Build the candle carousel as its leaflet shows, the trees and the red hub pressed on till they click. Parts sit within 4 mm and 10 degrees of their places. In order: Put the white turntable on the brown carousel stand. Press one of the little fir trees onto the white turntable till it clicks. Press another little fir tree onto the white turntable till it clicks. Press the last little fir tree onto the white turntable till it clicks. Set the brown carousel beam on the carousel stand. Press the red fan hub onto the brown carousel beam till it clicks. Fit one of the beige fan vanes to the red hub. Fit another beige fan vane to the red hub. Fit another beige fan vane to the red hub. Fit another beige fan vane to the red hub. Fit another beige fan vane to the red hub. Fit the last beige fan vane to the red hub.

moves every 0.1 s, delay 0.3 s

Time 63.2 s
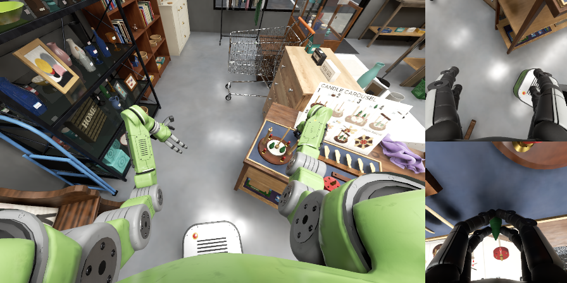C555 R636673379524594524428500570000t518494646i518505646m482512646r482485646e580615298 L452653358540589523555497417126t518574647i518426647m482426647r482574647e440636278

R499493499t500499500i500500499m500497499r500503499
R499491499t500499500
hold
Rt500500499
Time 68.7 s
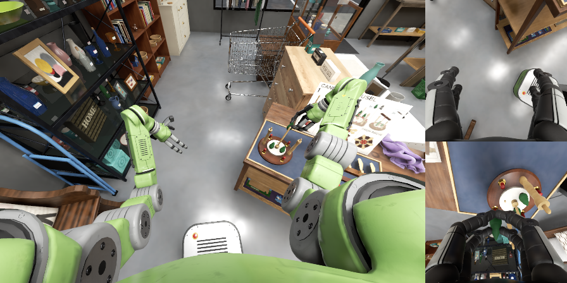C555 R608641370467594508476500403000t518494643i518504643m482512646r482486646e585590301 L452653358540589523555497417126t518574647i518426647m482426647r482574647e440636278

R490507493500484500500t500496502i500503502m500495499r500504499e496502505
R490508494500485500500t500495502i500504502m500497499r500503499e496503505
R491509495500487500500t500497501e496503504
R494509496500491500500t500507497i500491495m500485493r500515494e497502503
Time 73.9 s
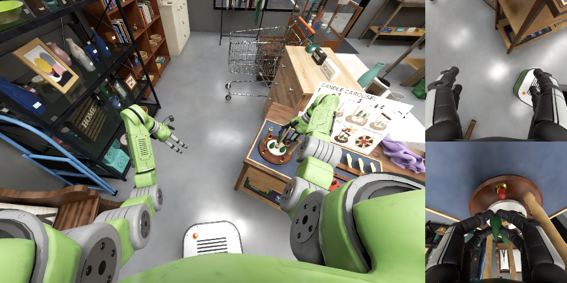C555 R602663366466594495514500401003t518489644i518509645m482513646r482485646e583599303 L452652358540589523555497417126t518574647i518426647m482426647r482574647e440635278

Rt500508496i500486493m500478490r500522490
Rt500501499i500496498m500487495r500513495
Rt500494502i500505503m500497499r500503499
Ri500505502
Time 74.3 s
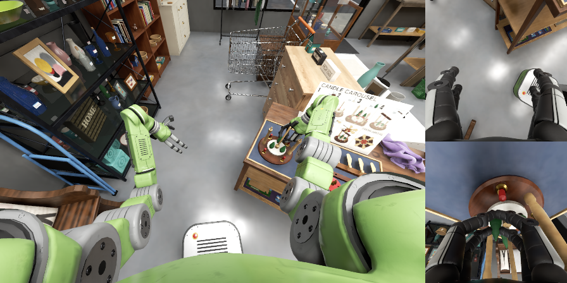C555 R602663366466594495514500401000t518494642i518504643m482512646r482486646e583599303 L452652358540589523555497417126t518574647i518426647m482426647r482574647e440635278

hold
Rt500511495i500486492m500480490r500520491
Rt500522488i500471481m500467480r500533481
Rt500523487i500469478m500462476r500538477
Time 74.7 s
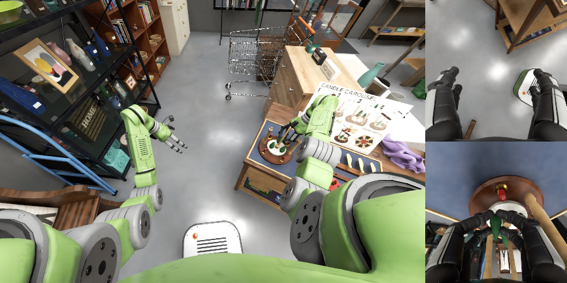C555 R602663366466594495514500401004t518488644i518509645m482513646r482485646e583599303 L452652358540589523555497417126t518574647i518426647m482426647r482574647e440635278

Rt500515492i500479487m500470483r500530484
Rt500508496i500488494m500479490r500521491
R499500498t500501500i500497500m500489496r500512496
R499502498t500495502i500506503m500497499r500503499
R499503499t500495501
R499503500r500504499
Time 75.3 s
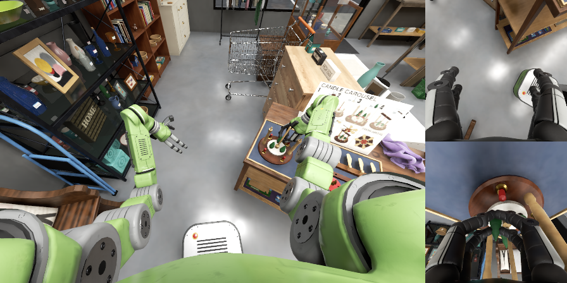C555 R602663366466594495514500401000t518493643i518504643m482512645r482485646e583599303 L452652358540589523555497417126t518574647i518426647m482426647r482574647e440635278

R500503500t500509496i500487493m500482492r500519492
R500503500t500521489i500471482m500468482r500532483
Rt500524486i500468477m500462475r500538476
R499501499t500516491i500477486m500470483r500531483
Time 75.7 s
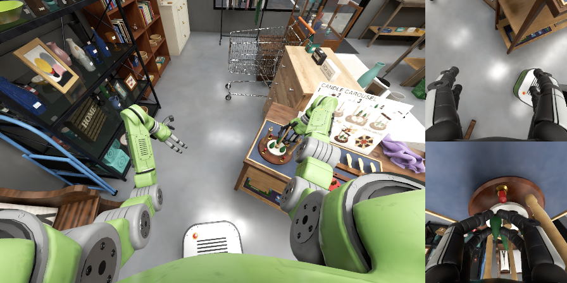C555 R602664366466594495514500401004t518488644i518509645m482513646r482484646e583600303 L452652358540589523555497417126t518574647i518426647m482426647r482574647e440635278

R499500498t500509496i500486493m500478490r500522490
R498498497t500502499i500496498m500487495r500513495
R498496497t500495502i500505503m500497499r500503499
R498496497
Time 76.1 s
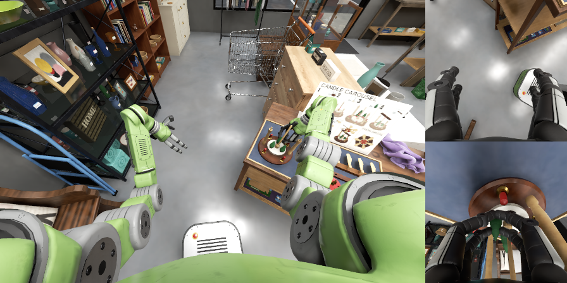C555 R602665367466594495514500401000t518494642i518504642m482512645r482486646e583599304 L452652358540589523555497417126t518574647i518426647m482426647r482574647e440635278

hold
R499497498t500510496i500487493m500482492r500518492
Rt500521489i500472482m500468482r500532483
Rt500523486i500468477m500462476r500538477
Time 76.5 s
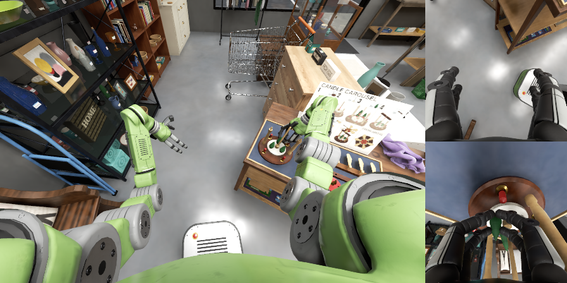C555 R602664366466594495514500401002t518489644i518508645m482513646r482484646e583600303 L452652358540589523555497417126t518574647i518426647m482426647r482574647e440635278

Rt500516491i500477485m500469482r500531483
Rt500509495i500485492m500477489r500523490
Rt500505496i500490494m500481491r500520491
Rt500495500i500503500m500492496r500509496
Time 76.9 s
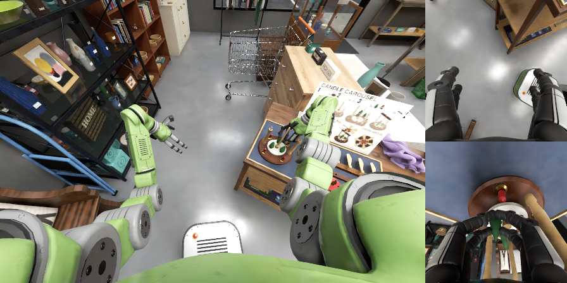C555 R602664366466594495514500401000t518494643i518504643m482512646r482486646e583600303 L452652358540589523555497417126t518574647i518426647m482426647r482574647e440635278

Rt500484503i500518504m500504500r500498500
Rt500482503i500522505m500508501r500495501
Rt500488502i500517503m500508500r500494501
R499499499t500497501i500507501m500505501
Rt500501501i500501500m500502500r500498500
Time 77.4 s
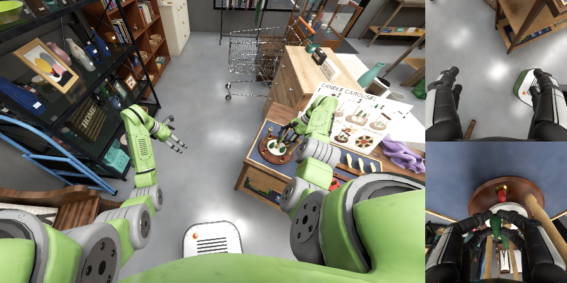C555 R602664366466594495514500401022t518479645i518517646m482516646r482484646e583600303 L452652358540589523555497417126t518574647i518426647m482426647r482574647e440635278

Rt500502501i500498500
Rt500502500m500499500
Ri500498500
Rt500501500r500501500
R500493499t500501500i500499500
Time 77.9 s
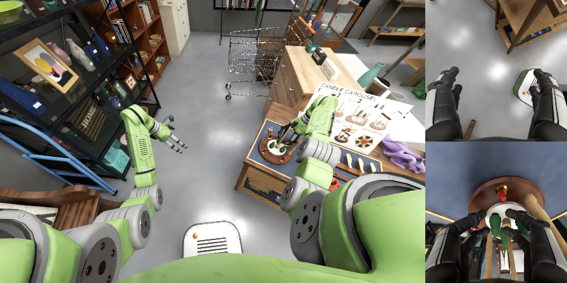C555 R602664366466594495514500401029t518477646i518523647m482520647r482479646e583599303 L452652358540589523555497417126t518574647i518426647m482426647r482574647e440635278

R502484499500502500500t500499500i500501500m500502500r500498500
R507474501500506500500t500495500i500505500m500507500r500494500
R512468504500512501500r500494500
R515467505500516502500
R515469503500517502500
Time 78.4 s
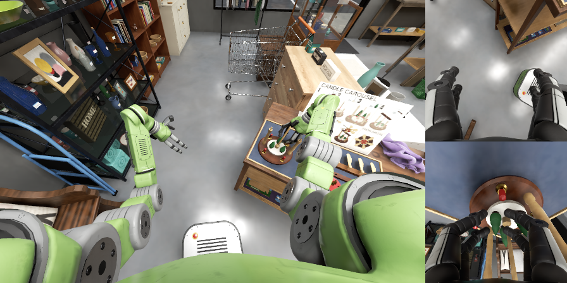C555 R603660366466594496512500401029t518477646i518522647m482521647r482479646e584597303 L452652358540589523555497417126t518574647i518426647m482426647r482574647e440635278

R514473498500517501500
R511476494500517501500
R508479489500517500500
R507481485500517500500
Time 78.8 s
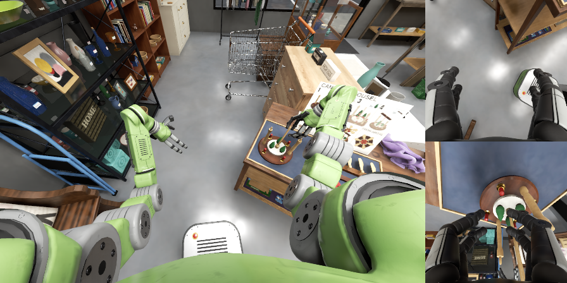C555 R609646369464593504489500401037t518473646i518527647m482527647r482474646e588592302 L452652358540589523555497417126t518574647i518426647m482426647r482574647e440635278

R506483482499518500500
R505484480499518499500
R504486479499518499500
R503489478499518499500
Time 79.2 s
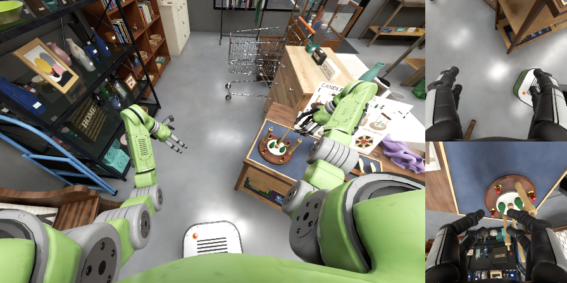C555 R613639365466593513466501406037t518473646i518527647m482527647r482474646e587594297 L452652358540589523555497417126t518574647i518426647m482426647r482574647e440635278

R502492479498517499500
R500495479498516499500
R498498480497515498500e488505485
R497501480497515498500e487505485
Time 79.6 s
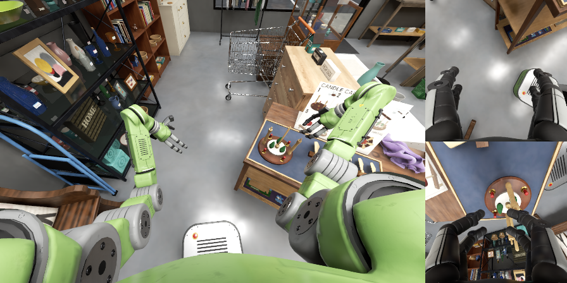C555 R616633357472594521442501419037t518473646i518527647m482527647r482474646e585598288 L452652358540589523555497417126t518574647i518426647m482426647r482574647e440635278

R495505480496516498500e485507484
R494509478495517497500e483510484
R492512478495517497500e482510484
R490515478494517497500
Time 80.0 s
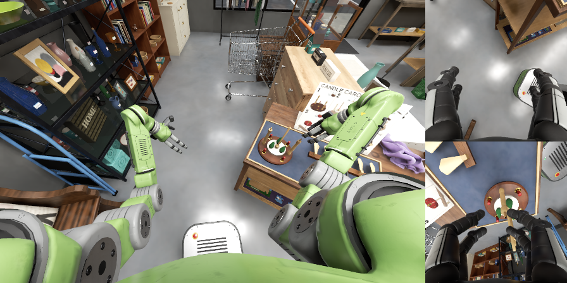C555 R616633348481595524422500437037t518473646i518527647m482527647r482474646e578603279 L452653358540589523555497417126t518574647i518426647m482426647r482574647e440636278

R489518478493516497500
R488520479493516498500
R488522480492516498500
R489522480491516498500
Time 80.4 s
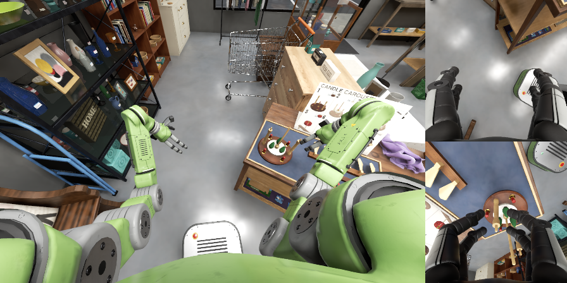C555 R613639339492598520409500459037t518473646i518527647m482527647r482474646e570609272 L452653358540589523555497417126t518574647i518426647m482426647r482574647e440636278

R490519482492514498500
R492516484492512499500
R494512488493508500500
R495508492494505500500
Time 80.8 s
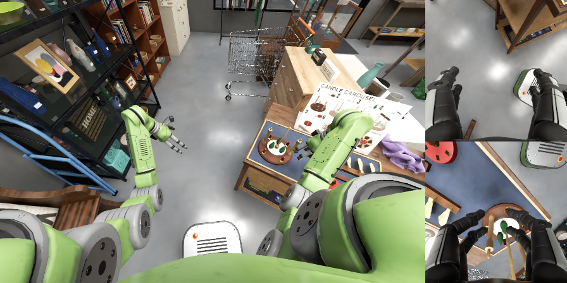C555 R608649330499599510402500482037t518473646i518527647m482527647r482474646e564614267 L452653358540589523555497417126t518574647i518426647m482426647r482574647e441636278

R497504495496503500500
hold
hold
hold
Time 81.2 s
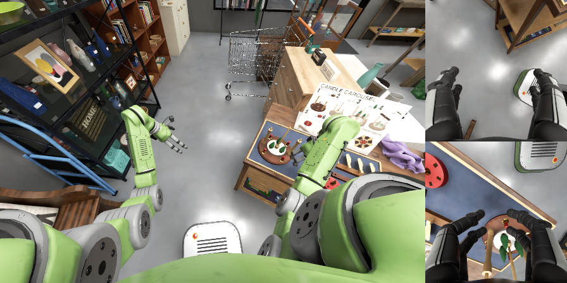C555 R606654326500600501400500494037t518473646i518527647m482527647r482474646e562615266 L452653358540589523555497417126t518574647i518426647m482426647r482574647e441636278

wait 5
R500500500
hold
R500500499
hold
hold
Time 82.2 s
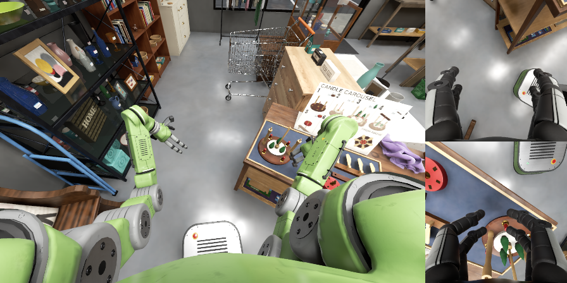C555 R606654326500600500400500494037t518473646i518527647m482527647r482474646e562615266 L452653358540589523555497417126t518574647i518426647m482426647r482574647e441636278

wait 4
B499498500
B495491500
B490481500
B484471500
B479462500
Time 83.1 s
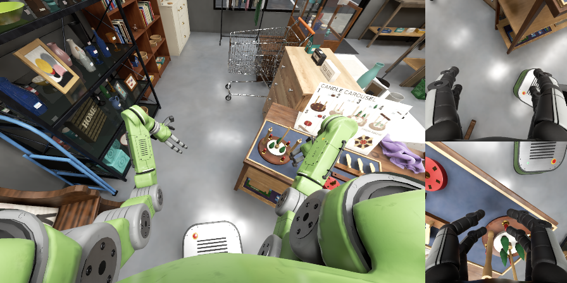C555 R606654326500600500400500494037t518473646i518527647m482527647r482474646e564615266 L452653358540589523555497417126t518574647i518426647m482426647r482574647e442636278

B475455500
B473449499
B470445499
B469442499
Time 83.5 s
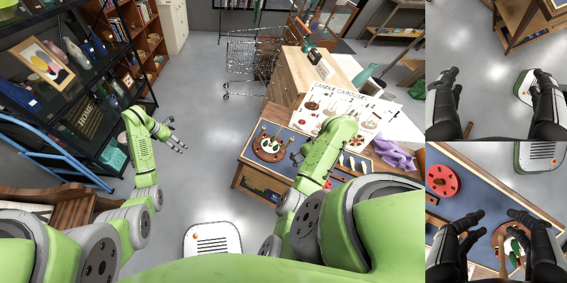C555 R607654325500600500400500494037t518473646i518527647m482527647r482474646e567615264 L453653358540589523555497417126t518574647i518426647m482426647r482574647e445636276

B468441500
B468442500
B469444500
B472449499
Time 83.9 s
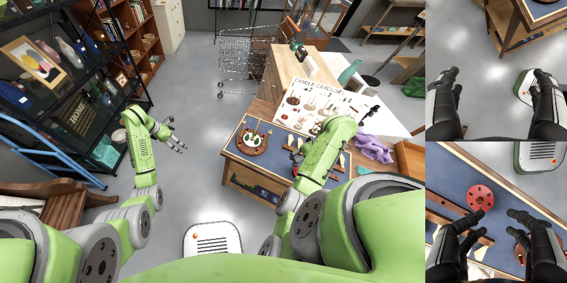C555 R606654325500600500400500494037t518473646i518527647m482527647r482474646e562615266 L452653358540589523555497417126t518574647i518426647m482426647r482574647e441636278

B476455499
B480462499
B484471500
B489481500
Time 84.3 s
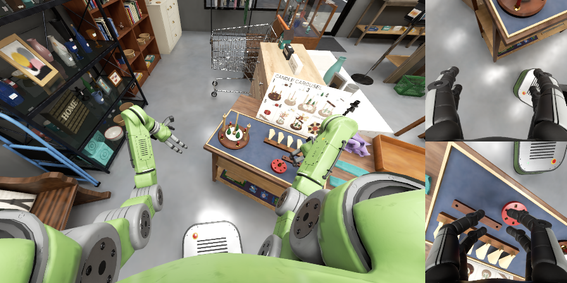C555 R605654326499600500400499494037t518473646i518527647m482527647r482474646e563615266 L451653359539589523555497417126t518574647i518426647m482426647r482574647e441636278

B495491500
hold
hold
hold
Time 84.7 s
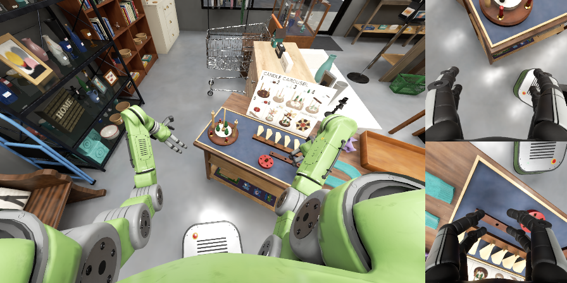C555 R605654326499600500400499494037t518473646i518527647m482527647r482474646e560615267 L451653359539589523555497417126t518574647i518426647m482426647r482574647e439636279

hold
hold
hold
hold
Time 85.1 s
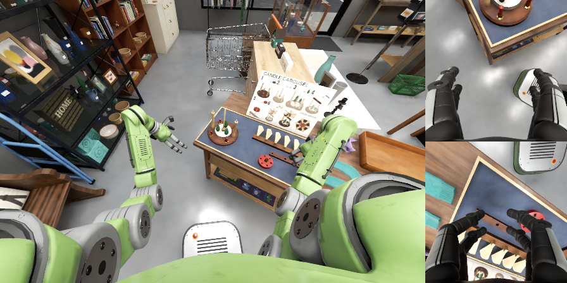C555 R606654326500600500400500494037t518473646i518527647m482527647r482474646e563615266 L452653358540589523555497417126t518574647i518426647m482426647r482574647e441636278

hold
hold
R498500502502497500500
R499502505504493500500
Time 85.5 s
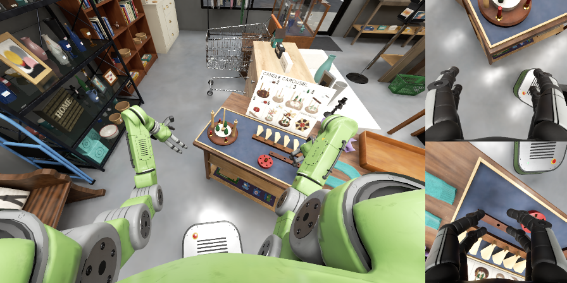C555 R606654326500600500400500494037t518473646i518527647m482527647r482474646e562615267 L452653358540589523555497417126t518574647i518426647m482426647r482574647e440636278

R499504507505488501500
R498505510506485501500
R497506512506483501500
R497506512506482501500
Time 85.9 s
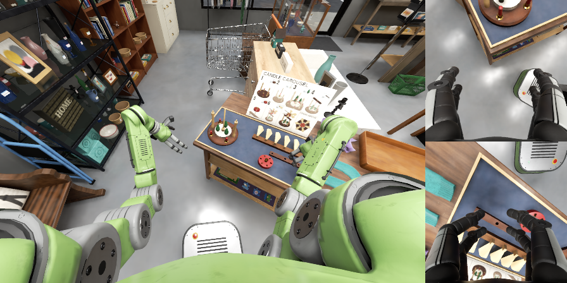C555 R606655327499600504401500487037t518473646i518527647m482527647r482474646e562616266 L452653358540589523555497417126t518574647i518426647m482426647r482574647e441636278

R497506512505482502500
R497507511504482502500
R497506511502482501500
R497506510501482500500
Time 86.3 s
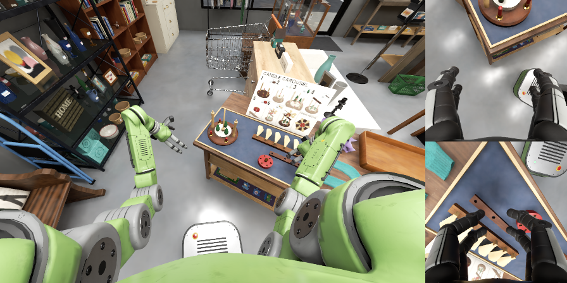C555 R604658333495599511407500462037t518473646i518527647m482527647r482474646e563618268 L452653358540589523555497417126t518574647i518426647m482426647r482574647e440636278

R498506509499482498500
R498506507498484497500
R497506506497484496500
R497506506496484495500
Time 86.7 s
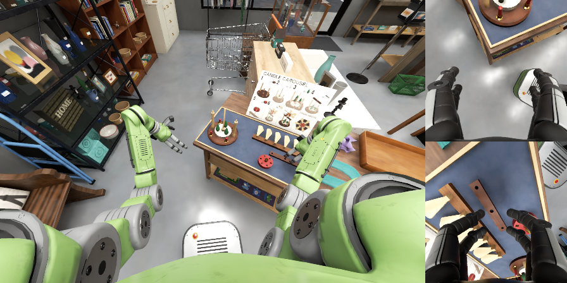C555 R603661338491599511421499439037t518473646i518527647m482527647r482474646e565618271 L452653358540589523555497417126t518574647i518426647m482426647r482574647e440636278

R498507506496485495500
R498507505497487495500
R499508503498489496500
R498508501499492497500
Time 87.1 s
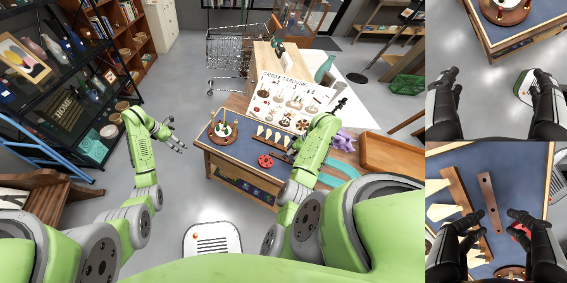C555 R603664341495600503438500421037t518473646i518527647m482527647r482474646e565616275 L452653358540589523555497417126t518574647i518426647m482426647r482574647e441636278

R499508500
R500506500
R500504499500500500500
R499502499
